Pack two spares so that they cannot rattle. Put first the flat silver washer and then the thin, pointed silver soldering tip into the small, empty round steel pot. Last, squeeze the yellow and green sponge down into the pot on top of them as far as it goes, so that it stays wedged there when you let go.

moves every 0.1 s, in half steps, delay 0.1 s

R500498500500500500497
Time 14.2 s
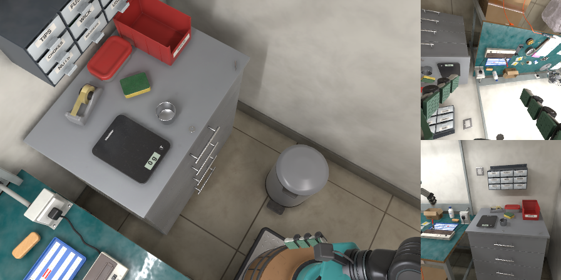C571 R536693249432573499461462416116

R496506507503498499500
R491516518507492497492
R482528531513488494500
R475538541517486492493
R471544548518482491500
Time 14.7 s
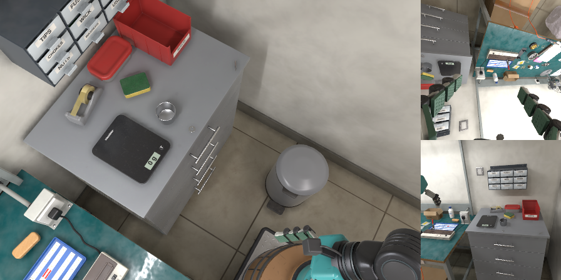C571 R533696253433575499465468412108

R468550555521478490492
R465554563524478489500
R466554569524478489491
R467556572524480489500
R467556574523482487491
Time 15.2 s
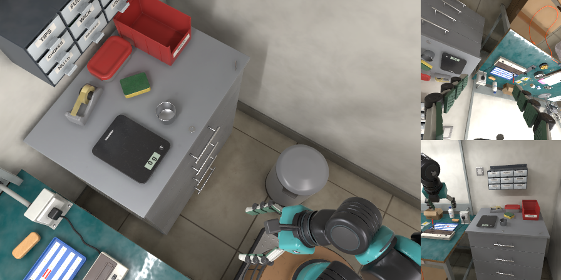C571 R523712271441581502483491402088

R468556577523482487500
R468556580525480488491
R470554581523480487500
R470554581522480486491
R470554581522480486500
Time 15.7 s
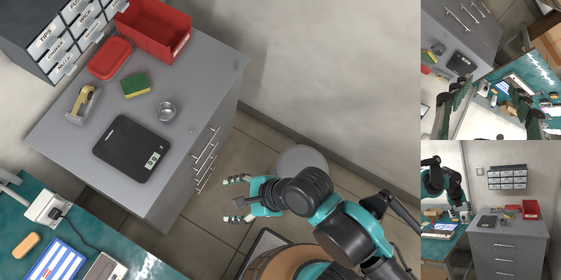C571 R514728292450586510503513401073

R471552579524478485492
R471552579523478484500
R470552581520478484492
R472552582520478484500
R473550583521478483491
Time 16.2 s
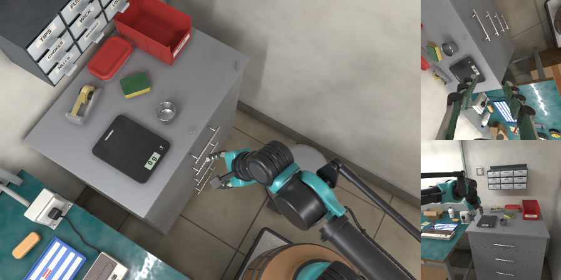C571 R506744315459590517527530408054

R472548582519478482500
R472548582519478482491
R473550583519476482500
R473550583518476481493
R473548580513478480500
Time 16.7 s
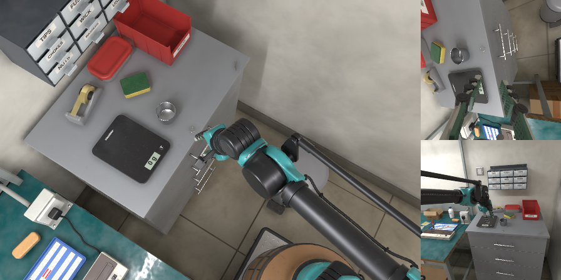C571 R498759338470592525552538423038

R472548575511480481500
R472550570499486480500
R475552563483494479500
R478554558476500479500
R480552552476502479500
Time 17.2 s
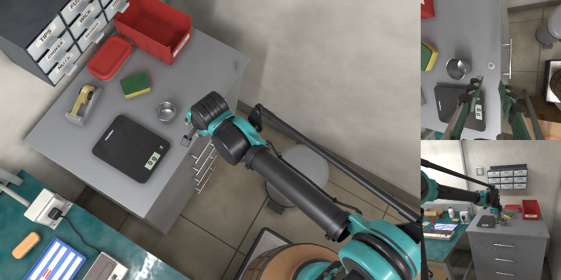C571 R491773358484597519568525430034

R483550539476500482500
R489548524481500485500
R495540511486500488500
R498530503491500492500
R500518500
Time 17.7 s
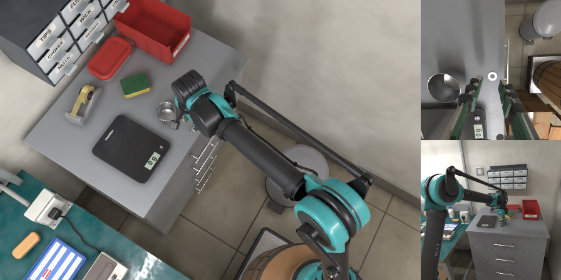C571 R487787366499600501569502428034

R499506497498500499500
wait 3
R501496498
hold
R502492497
hold
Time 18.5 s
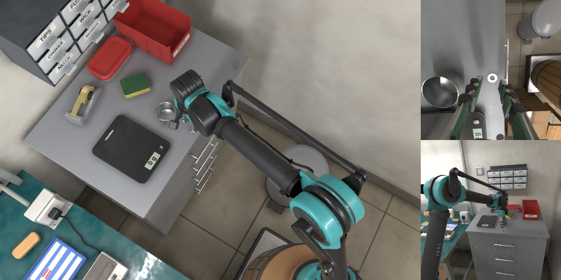C571 R487789366500600500569500428034

hold
hold
R502514497
R503528495
R502528497
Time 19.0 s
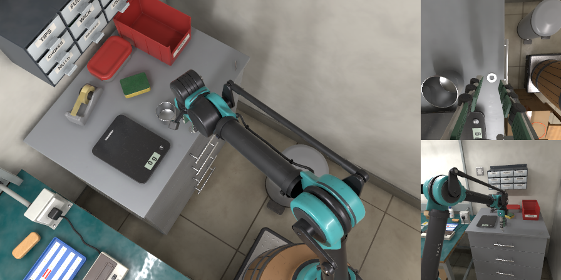C571 R488790366500600500569500428034

R501520496
R499516497
R501514498
R501508498
hold
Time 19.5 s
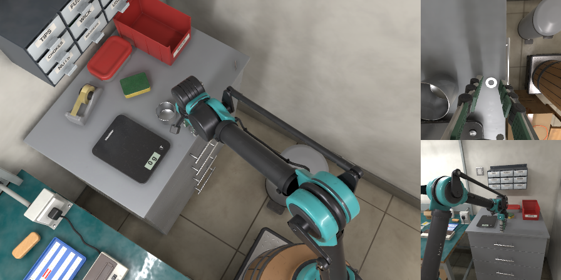C571 R488797365500600500569500428034

hold
hold
R501500498501500498490
R501500498501500498490
R501500498500500500490
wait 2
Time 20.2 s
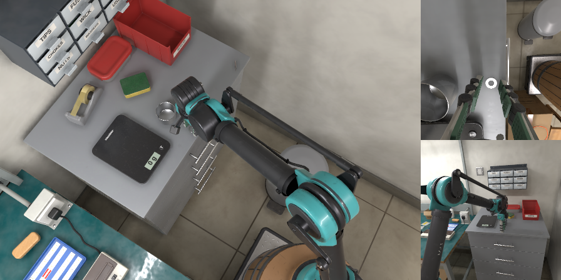C571 R488797365500600500569500428034

R501500498500500500487
hold
hold
R501500498500500500492
hold
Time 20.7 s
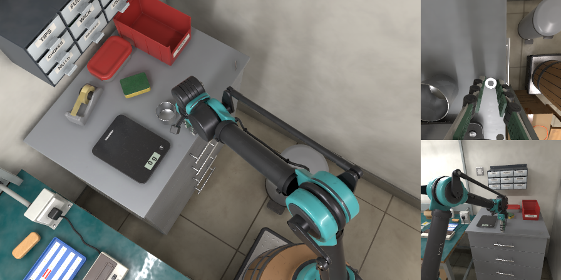C571 R488797365500600500569500428023

R499498497
R499486497
R502468497
R502446497
R498432499
R488430504501494498500
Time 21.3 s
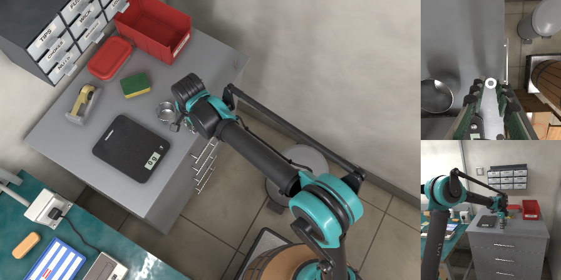C571 R488790365500600500569500428022

R476438511503486499500
R466460516502474501500
R459480521500466500500
R456494523500464500500
R456498523500464500500
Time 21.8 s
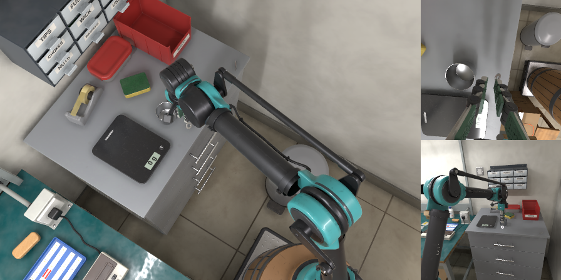C571 R481778369501600500581500441015

R472498513502478501500
hold
hold
R501496498500500500500
hold
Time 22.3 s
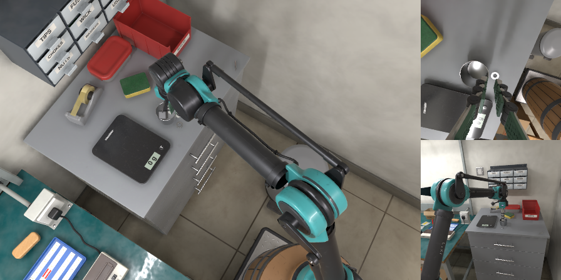C571 R475778372500600501590500455015

hold
R501498496500486500503
R502498494500472500505
R504498493500462500500
R504498493500454500508
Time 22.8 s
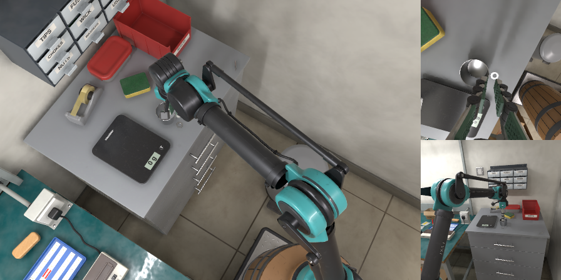C571 R475778372501600500594500465015

R503500495500446500500
R503500492500444500500
R504498493500444500503
R504498493500444500506
R503500495500444500500
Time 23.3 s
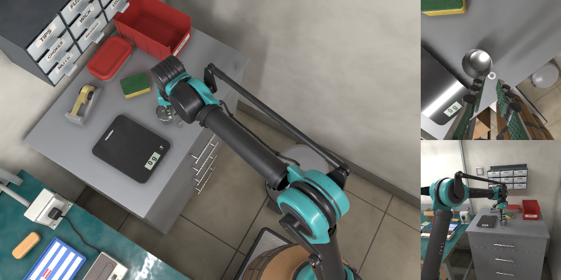C571 R475779371500600500600500508025

R502500494500442500500
R502500494500442500500
R504502493500444500505
R503502495500450500500
R503504495500458500500
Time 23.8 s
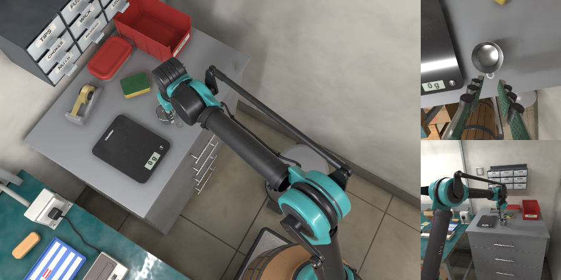C571 R476780370500600500578500563034

R502526494500474500500
R503548492
R503552495
R502544497
R501532498
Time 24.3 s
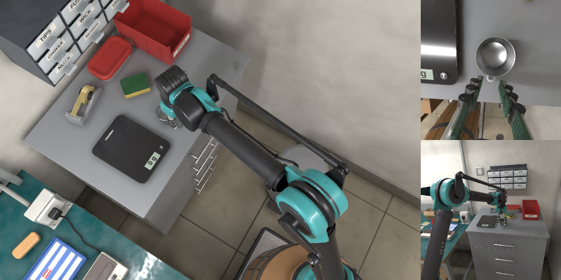C571 R477789369500600500563500578034

R499522497
R501516498
R501512498
R501506498
hold
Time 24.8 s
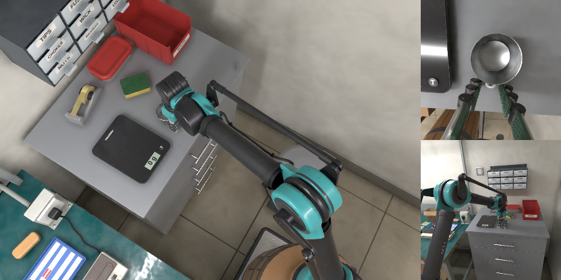C571 R477797369500600500563500577034

hold
hold
R499500497500500500490
R499500497500500500490
R499500497500500500490
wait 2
R501500498500500500488
hold
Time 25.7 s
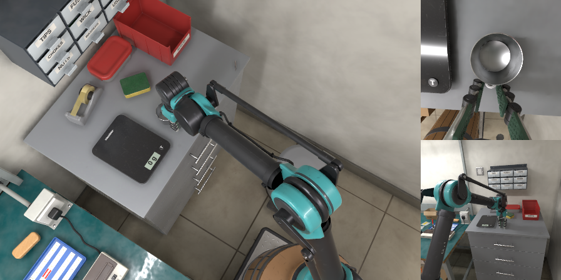C571 R477797369500600500563500577024

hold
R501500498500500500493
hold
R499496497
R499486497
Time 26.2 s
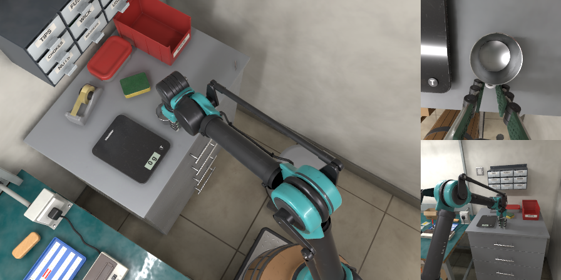C571 R477797369500600500563500577022

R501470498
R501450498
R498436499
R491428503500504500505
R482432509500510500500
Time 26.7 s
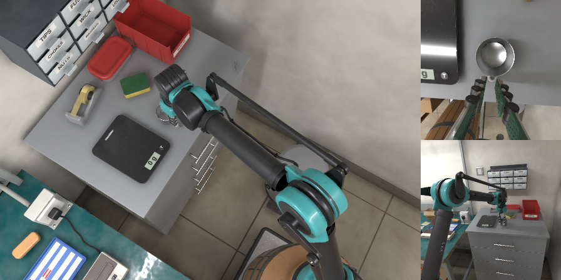C571 R477787369500600500563500577019

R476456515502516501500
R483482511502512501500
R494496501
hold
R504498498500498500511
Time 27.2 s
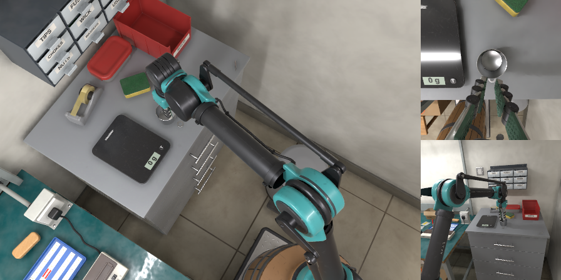C571 R472778372500600500570500572018

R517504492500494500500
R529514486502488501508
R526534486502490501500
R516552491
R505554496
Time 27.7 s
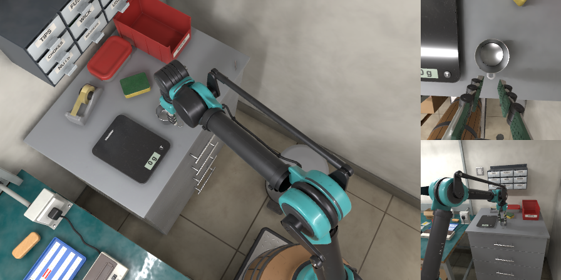C571 R477784370499600500565500576031

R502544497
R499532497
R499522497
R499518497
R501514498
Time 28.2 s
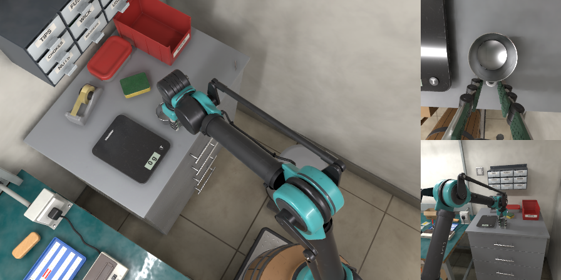C571 R478795370500600500565500576031

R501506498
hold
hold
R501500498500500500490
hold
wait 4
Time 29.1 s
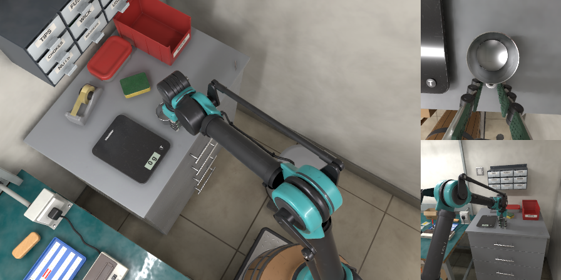C571 R478797370500600500565500576025

hold
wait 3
R501492498
R501484498
R501476498
R499470497
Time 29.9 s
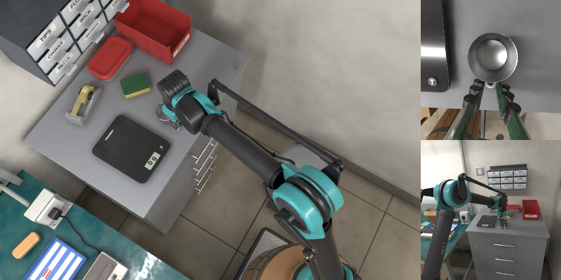C571 R478795370500600500565500576023

R501462496
R499452497
R497442501
R491438503
R474454514500506500500
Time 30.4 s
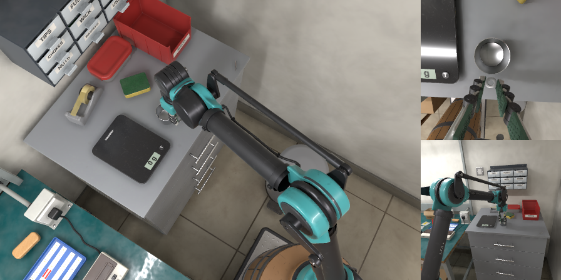C571 R477783370500600500565500576023

R457474524500512500500
R452492525500514500500
R459504521500512500500
R475512512
R488514507502502501500
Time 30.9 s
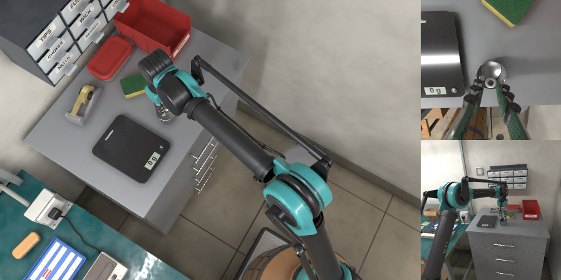C571 R466780376501600499572500569023

R497508501
hold
hold
hold
R501506498
R502514497
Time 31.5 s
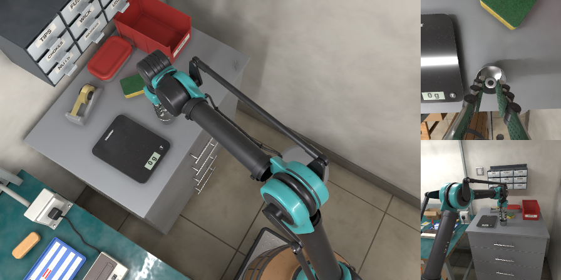C571 R466782377500600500572500569023

R501518496
R499516497
R501516498
R501512498500500500505
R501504498
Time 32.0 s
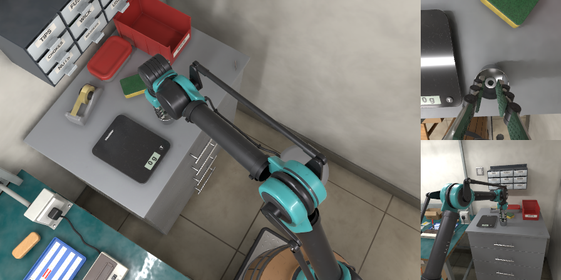C571 R466787376500600500572500569023

hold
hold
hold
hold
hold
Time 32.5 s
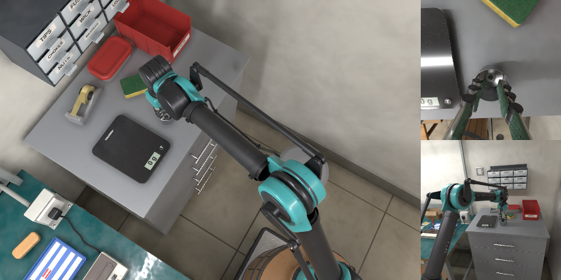C571 R466788377500600500572500569028

hold
R501478496
R503456499
R515446510503506502500
R530452523508512503500
R553470543511518505500
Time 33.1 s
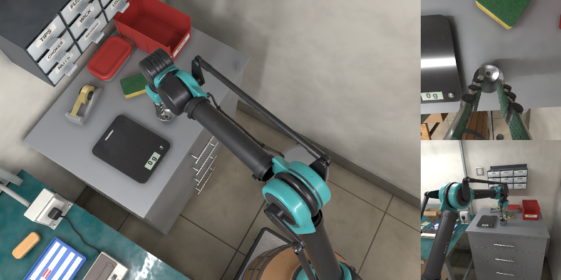C571 R468780378499600501574500567028

R571490559516524506497
R581500566517526507500
R582500564517528507500
R583500567517528507500
R583500567518528505496
